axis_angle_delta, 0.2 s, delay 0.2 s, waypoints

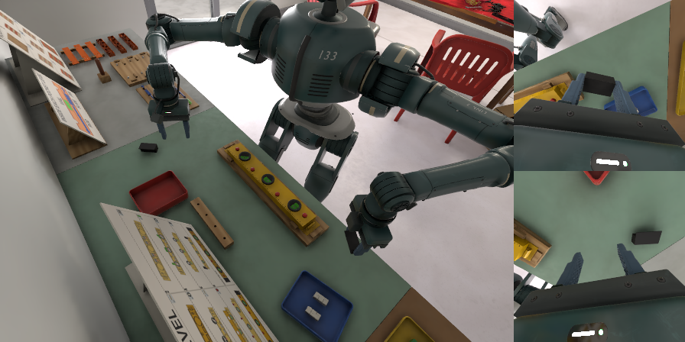R 380 -279 86, 0 1 -100, 68 -73 -1, 63. L 364 339 88, 0 0 -100, 76 65 0, 51. Base. Camera 763 296 707, -53 -35 -77, -59 80 5

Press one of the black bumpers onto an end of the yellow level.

right position: 5.0 -8.0 -1.6; rotation: -0.07 -0.06 -1.00 4.9
left position: 0.0 -5.7 -0.2; rotation: -0.01 0.00 -1.00 29.4; gripper: 4.4
base: 0.0 0.0 0.0
